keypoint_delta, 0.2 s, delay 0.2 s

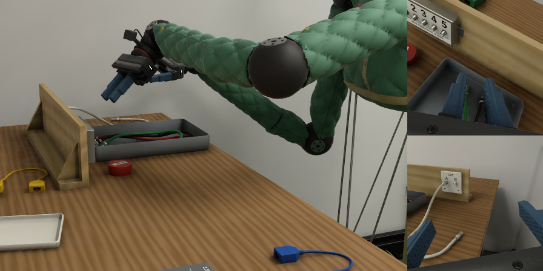R -188 317 1988, -80 7 -60, -59 -26 76, 110. L -229 312 1570, -57 64 -51, -67 0 74, 22. Camera 452, 0 25 97, 100 0 0

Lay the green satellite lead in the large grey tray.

R500500500500500500500500500 L525472524493485492494485493
